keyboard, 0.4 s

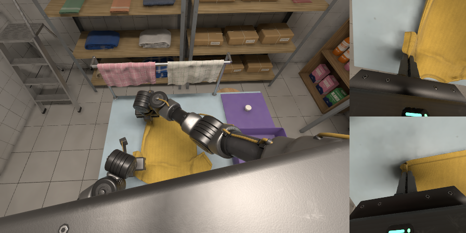R -131 748 422, 0 98 18, 100 0 4, 2. L -170 707 165, -2 98 21, 100 1 5, 4. Base. Head -12 60. Camera 787, 0 87 50, 100 0 0

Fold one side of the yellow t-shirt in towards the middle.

R> d12 r6 w1 L> d33 r12 s1 i2 x2
